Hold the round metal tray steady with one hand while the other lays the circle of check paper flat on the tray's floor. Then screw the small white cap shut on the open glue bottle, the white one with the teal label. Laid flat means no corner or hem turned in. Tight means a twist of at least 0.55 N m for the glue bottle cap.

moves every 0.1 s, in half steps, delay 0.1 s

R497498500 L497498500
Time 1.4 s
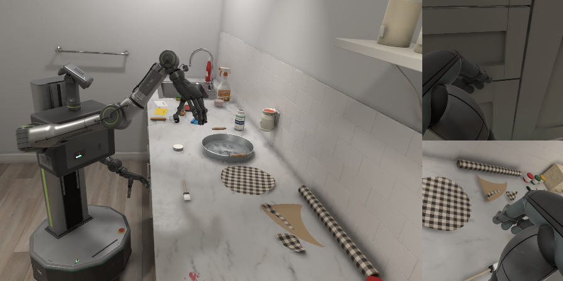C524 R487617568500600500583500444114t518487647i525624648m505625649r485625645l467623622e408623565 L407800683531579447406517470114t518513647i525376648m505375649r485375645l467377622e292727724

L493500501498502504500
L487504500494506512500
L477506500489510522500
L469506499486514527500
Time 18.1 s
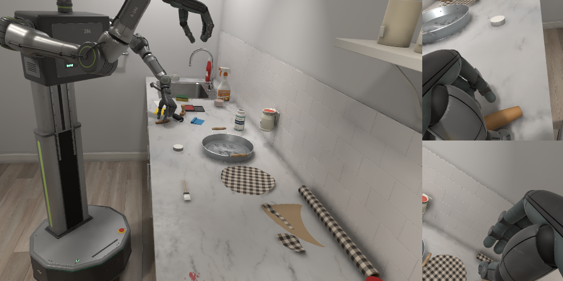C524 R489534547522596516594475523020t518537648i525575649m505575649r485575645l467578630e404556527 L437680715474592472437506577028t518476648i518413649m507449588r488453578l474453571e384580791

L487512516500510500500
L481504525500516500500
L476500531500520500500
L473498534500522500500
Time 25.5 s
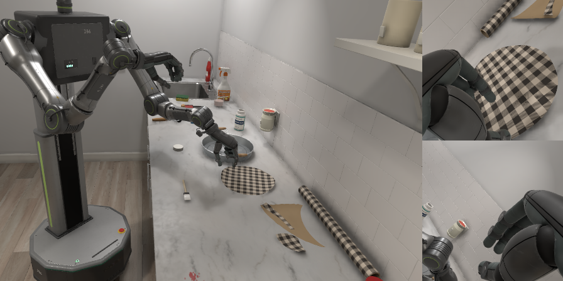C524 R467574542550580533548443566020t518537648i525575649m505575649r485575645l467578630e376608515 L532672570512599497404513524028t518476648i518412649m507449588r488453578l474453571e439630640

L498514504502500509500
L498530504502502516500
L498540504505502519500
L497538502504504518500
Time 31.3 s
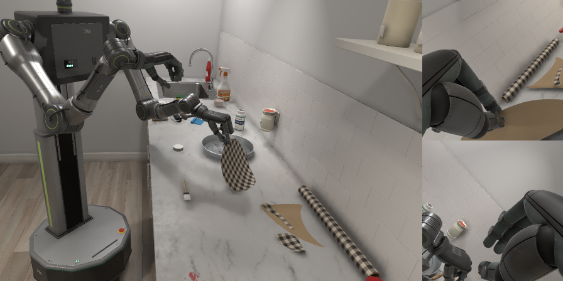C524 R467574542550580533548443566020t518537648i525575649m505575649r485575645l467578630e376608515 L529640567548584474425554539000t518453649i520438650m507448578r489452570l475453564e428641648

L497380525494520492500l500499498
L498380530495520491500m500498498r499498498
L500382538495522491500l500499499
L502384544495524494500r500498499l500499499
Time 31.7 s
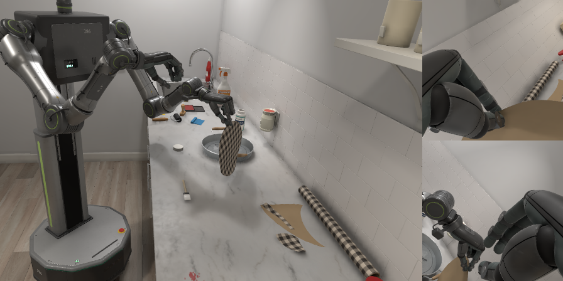C524 R467574542550580533548443566020t518537648i525575649m505575649r485575645l467578630e376608515 L529620570549581467433559545000t518453649i520438650m507447575r488451567l474451561e437638654

L505388555496528495500
L507392563496530495500
L510398574498532497500
R499500506 L512402580496534498500
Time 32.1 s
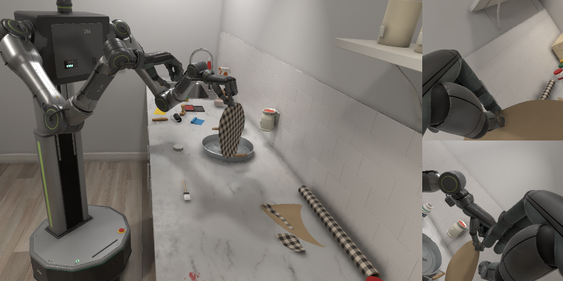C524 R467574542550580533548443566020t518537648i525575649m505575649r485575645l467578630e376608515 L529600578546578458443563553000t518453649i520438650m507446574r488449567l474450561e451630667

R512508521499496498500 L513408587497538500500
R530518540500494497500 L515414593497540500500
R548528561501490494500 L516420594498540501500
R560536575501488492500 L519426595498538501500
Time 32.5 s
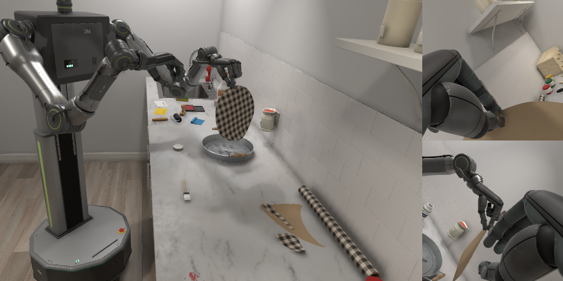C524 R469576545550580533546443567020t518537648i525575649m505575649r485575645l467578630e378609517 L531585592537577448456564563000t518453649i520438650m507446574r488449567l474450561e466616691

R565540581501488492500 L518428593498536501500
R564542584501488492500 L518430593498536501500
R566542583501488492500 L518428593498538501500
R568542586500486490500 L518426593498538501500
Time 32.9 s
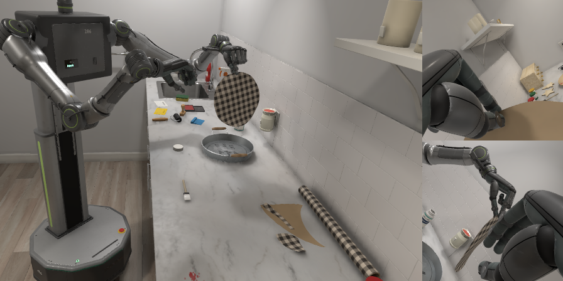C524 R481582558551577538539440570020t518537648i525575649m505575649r485575645l467578630e385611531 L534573607525577441471564571000t518453649i520438650m507446574r488449567l474450561e473598711

R571544589500486490500 L517424596498540501500
R573546592500486490500 L519422598498540501500
R573546592501488489500 L520422599498540501500
R573546592501488489500 L519422598498540501500
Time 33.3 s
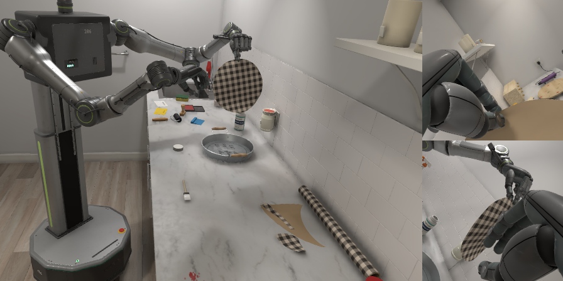C524 R494590574551575542530438573020t518537648i525575649m505575649r485575645l467578630e392609544 L536561624510577437489564576000t518453649i520438650m507446574r488449567l474450561e476582721

R570544588500488490500 L516424594500538500500
R565540581500488490500 L516430587501538502500
R557536569501490492500 L514436578503534500500
R546528558501492492500 L510448564501528502500
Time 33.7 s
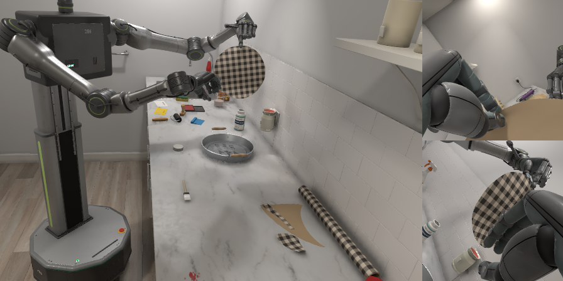C524 R507598590552572547520437575020t518537648i525575649m505575649r485575645l467578630e399603554 L540548640495576435506565576000t518453649i520438650m507446574r488449567l474450561e481567719

R532520541 L503462546503522500500
R515508522500498497500 L498478527
hold
hold
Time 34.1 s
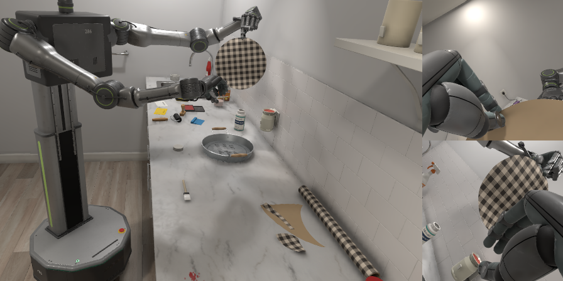C524 R514603599552570549515436575020t518537648i525575649m505575649r485575645l467578630e404596558 L541540650486576437517565574000t518453649i520438650m507446574r488449567l474450561e484555712

R494496499
hold
hold
hold
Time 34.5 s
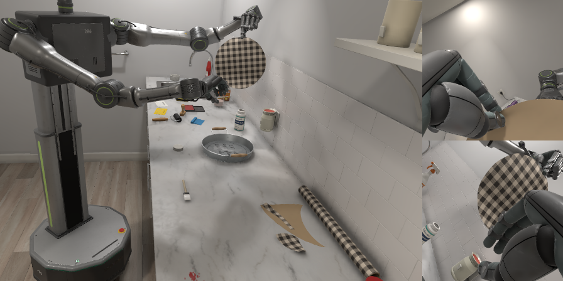C524 R515603599552570549515436575020t518537648i525575649m505575649r485575645l467578630e404595558 L541540650485577438517564575000t518453649i520438650m507446574r488449567l474450561e484554711

R493496501
R490494500 L492498496
hold
L490498497
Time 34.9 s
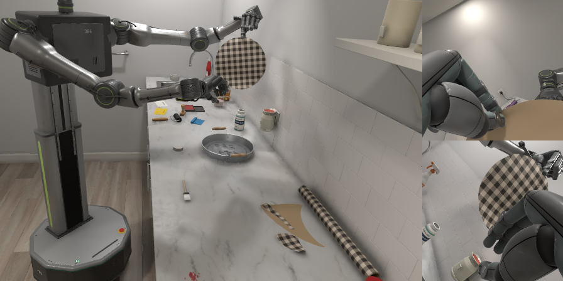C524 R515603599552570549515436575020t518537648i525575649m505575649r485575645l467578630e404595558 L541540650485577438517564575000t518453649i520438650m507446574r488449567l474450561e484554711

hold
hold
hold
hold
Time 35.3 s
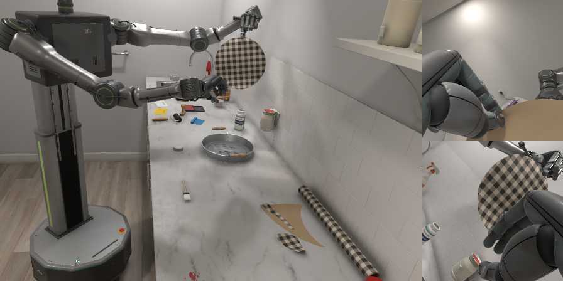C524 R514603599552570549515436575020t518537648i525575649m505575649r485575645l467578630e403596558 L541541650485577438517564575000t518453649i520438650m507446574r488449567l474450561e484555711

hold
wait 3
L494498499
R494502499 L494502499
R494510499e506498498 L493512498e503510488
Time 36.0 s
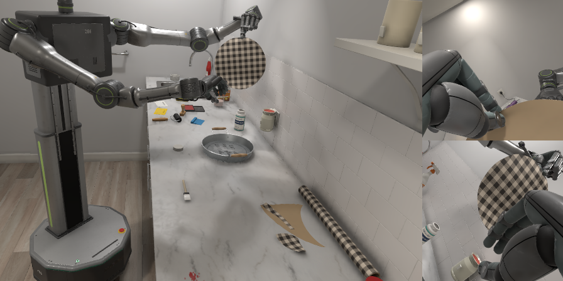C524 R514603599552570549515436575020t518537648i525575649m505575649r485575645l467578630e404596558 L541541650485577438517564575000t518453649i520438650m507446574r488449567l474450561e484555711

R494522499e506512498 L493522498e503522488
R494532499e506524498 L494534499e503534488
R494542499e506532498 L496542498e503540488
R494550499e506536498 L494552499e503548490
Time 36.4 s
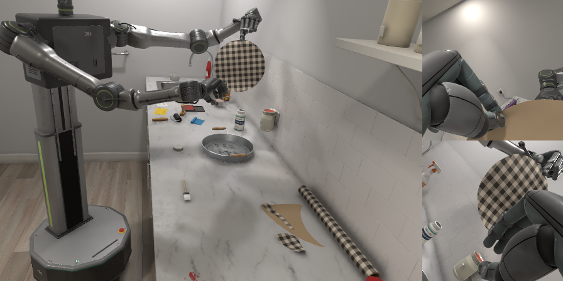C524 R514606599552570549515436575020t518537648i525575649m505575649r485575645l467578630e404599558 L541544650485577438517564575000t518453649i520438650m507446574r488449567l474450561e484559711

R493560501e504542499 L494560499e501556492
R493556501e504540499 L493556501e503554490
R493552501e506538498 L494550499e504548489
R494546499e506536498 L494546499e503546488
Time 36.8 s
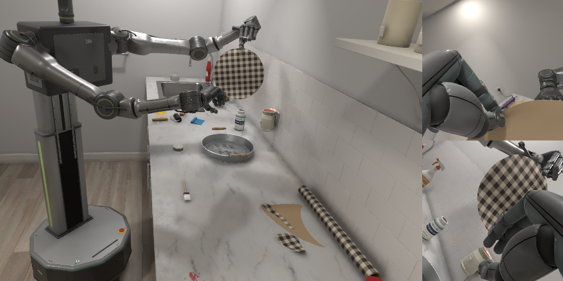C524 R514616599552570549515436575020t518537648i525575649m505575649r485575645l467578630e403608559 L541554650485577438517564575000t518453649i520438650m507446574r488449567l474450561e484568712

R494548499e506536498 L494546499e503546488
R494550499e506538498 L494550499e504548489
R494548499e506536498 L494548499e503546488
R493544501e506536498 L494546499e504546489
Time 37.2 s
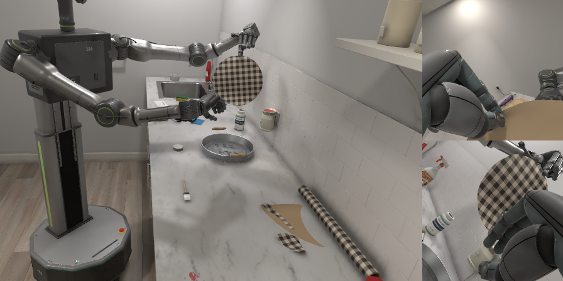C524 R514625599552570549515436575020t518537648i525575649m505575649r485575645l467578630e403617558 L541563650485577438517564575000t518453649i520438650m507446574r488449567l474450561e484577712

R494544502e506534498 L494544499e503544488
R493544501e506534498 L494544499e503544488
R494544499e506534498 L494544499e504544489
R494544499e506534498 L494544499e504544489
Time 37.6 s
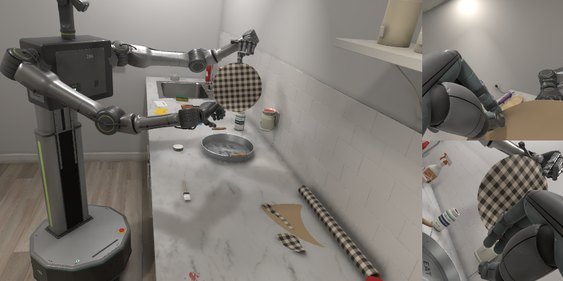C524 R514634599552570549515436575020t518537648i525575649m505575649r485575645l467578630e403625559 L541572650485577438517564575000t518453649i520438650m507446574r488449567l474450561e484585712

R494544499e506534498 L494544499e504544489
R496542501e506534498 L494542499e503542488
R496544501e506536498 L494544499e504546489
R496548501e506540498 L494548499e504548489
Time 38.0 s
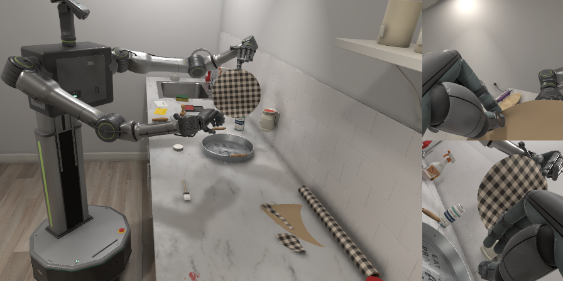C524 R514642599552570549515436575020t518537648i525575649m505575649r485575645l467578630e403633558 L541580650485577438517564575000t518453649i520438650m507446574r488449567l474450561e484593712

R494552499e506542498 L494552499e503552490
R494552499e506542498 L494552499e503550490
R494546499e506540498 L494546499e504548489
R494548499e506540498 L494548499e504548489
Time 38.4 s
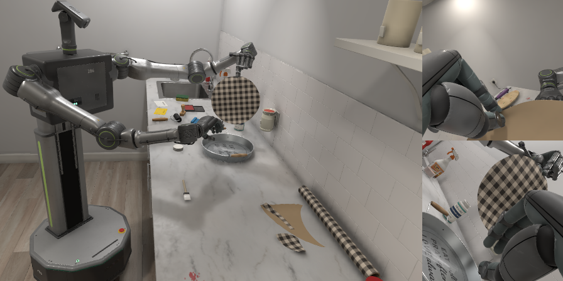C524 R514650599552570549515436575020t518537648i525575649m505575649r485575645l467578630e403642558 L541588650485577438517564575000t518453649i520438650m507446574r488449567l474450561e484603712

R494548499e506540498 L494548499e504550489
R494550499e504542499 L494552499e503550490
R496548501e504540499 L494548499e504548489
R496548501e504540499 L494550499e503548490
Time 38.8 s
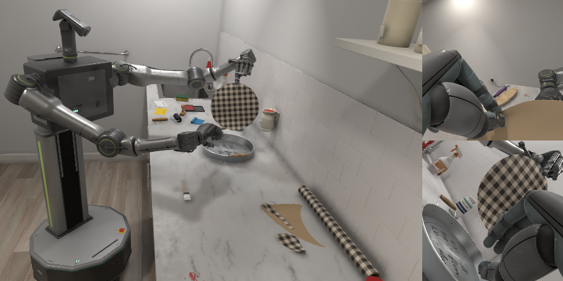C524 R514660599552570549515436575020t518537648i525575649m505575649r485575645l467578630e403651558 L541598650485577438517564575000t518453649i520438650m507446574r488449567l474450561e484612712

R494548502e504540499 L494546499e503548490
R493546501e504540499 L494546499e504546489
R494540499e506536498 L494538499e504540486
R494530499e508530497 L494530499e504534486
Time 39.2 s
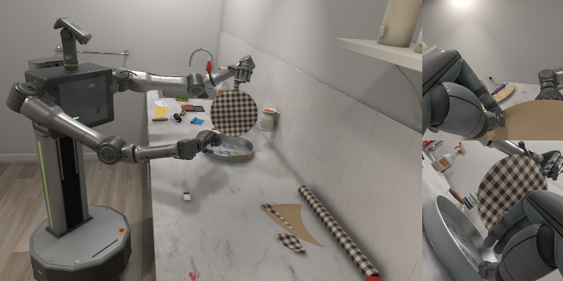C524 R514669599552570549515436575020t518537648i525575649m505575649r485575645l467578630e403660559 L541607650485577438517564575000t518453649i520438650m507446574r488449567l474450561e484620712

R494518499e508518497 L494520499e504522486
hold
hold
R496498501 L494498499
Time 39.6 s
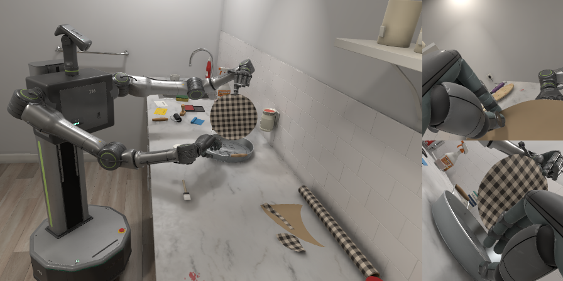C524 R514673599552570549515436575020t518537648i525575649m505575649r485575645l467578630e404666558 L541611650485577438517564575000t518453649i520438650m507446574r488449567l474450561e484625711

hold
hold
hold
hold
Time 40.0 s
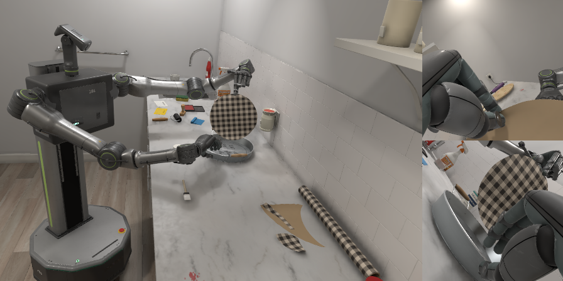C524 R514673599552570549515436575020t518537648i525575649m505575649r485575645l467578630e404666558 L541611650485577438517564575000t518453649i520438650m507446574r488449567l474450561e484625711

R504500505499500498500 L493502498
R513502510 L492508496
R518506514 L491512495
R518508514 L492514496
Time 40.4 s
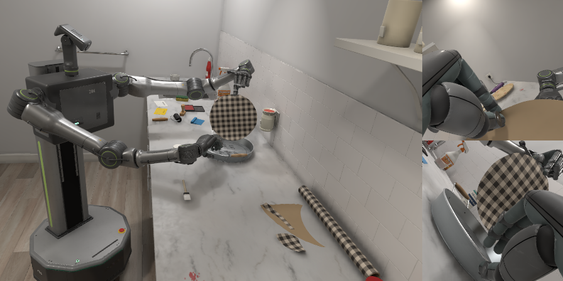C524 R516674600552570549515436575020t518537648i525575649m505575649r485575645l467578630e405664559 L540612649485577438517564575000t518453649i520438650m507446574r488449567l474450561e484626711

R510512510 L491514495
R503514508 L491512495497500500500
R498516507 L491514495
R498518507 L492512493
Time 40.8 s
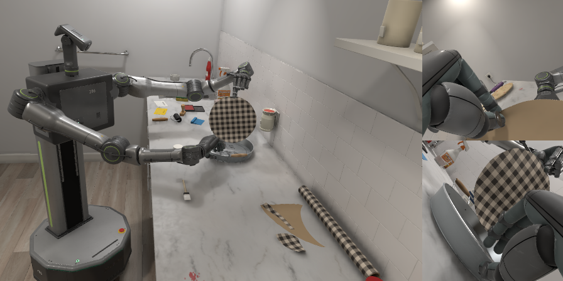C524 R519676601552570549515436575020t518537648i525575649m505575649r485575645l467578630e407659560 L540615649485577437517564575000t518453649i520438650m507446574r488449567l474450561e484629713

R498518507 L493508495
R497516505
R495510504
hold
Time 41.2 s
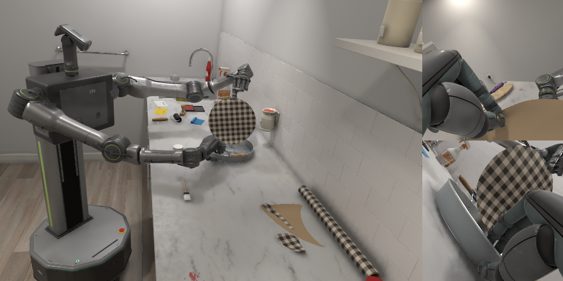C524 R519680603552570549515436575020t518537648i525575649m505575649r485575645l467578630e407658560 L539617648485576437517565574000t518453649i520438650m507446574r488449567l474450561e483631713

hold
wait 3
R490496500
hold
hold
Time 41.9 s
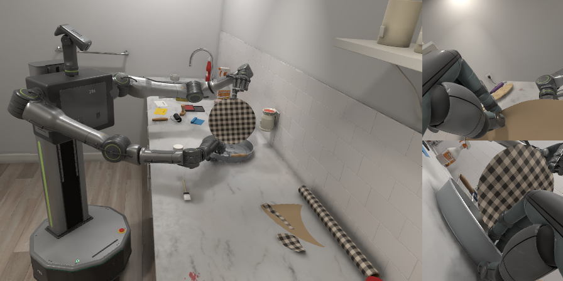C524 R519680603552570549515436575020t518537648i525575649m505575649r485575645l467578630e408657561 L539617648485576437517565574000t518453649i520438650m507446574r488449567l474450561e483631713

hold
Rt500503500i500497500m500499500r500498500l500498500 L494506499
Rt500506500i500494500m500495500r500495500l500495500 L496514498
Ri500494500r500495500 L495520497
Rt500505500i500499499m500495500r500495500l500495500 L495520497
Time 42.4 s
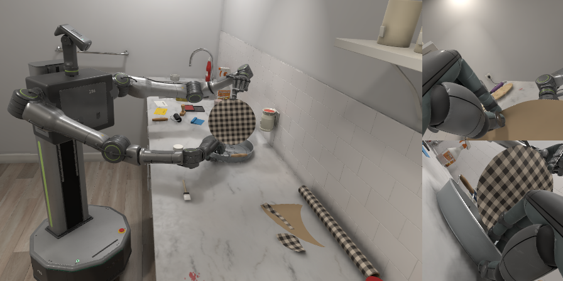C524 R519680603552570549515436575016t518539648i525573650m505573649r485573645l467576630e407658561 L539618648485576437517565574000t518453649i520438650m507446574r488449567l474450561e483632714

Rt500505500m500495500r500495500l500495500 L495522497
Rt500505500m500495500r500495500l500495500 L495522497
Rt500505500m500500499r500500499l501495500 L495522497
Rt500505500m500501500r500501499l501495500 L495522497
